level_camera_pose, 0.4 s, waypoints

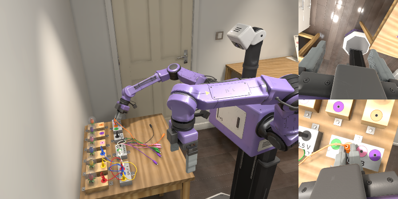R -265 813 1244, -44 83 -34, -61 0 79, 10. L 78 500 535, 0 100 0, -36 0 93, 94. Base. Camera 882, -3 47 88, 100 6 0
R434703561456583466439500579010 L519625384500600500464500593094 B500500500

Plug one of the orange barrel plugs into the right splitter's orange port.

R434706561455582465439500579000
